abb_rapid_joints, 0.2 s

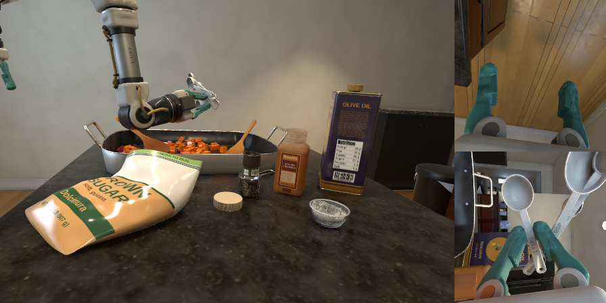R joints 47 50 -11 125 3 -93 78, 319 -591 195, 55 -82 15, 21 31 93, 8. L joints -28 23 6 104 -3 53 36, 400 -51 206, 0 0 -100, 0 100 0, 72. Torso joints 786. Camera -403 -517 246, 95 -19 -25, -18 -98 6
T_ROB_R: MoveAbsJ [47.2,50.4,-11.3,124.7,2.8,-93.3,78.3], vmax, fine, tool0;
T_ROB_R: g_MoveTo 8.0;
T_ROB_L: MoveAbsJ [-28.4,23.0,6.5,104.2,-3.2,52.9,36.2], vmax, fine, tool0;
T_ROB_L: g_MoveTo 72.0;
Set_torso [786.4];

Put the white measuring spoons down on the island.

T_ROB_R: MoveAbsJ [47.7,43.6,-10.2,129.6,7.6,-82.8,77.8], vmax, fine, tool0;
T_ROB_R: g_MoveTo 0.0;
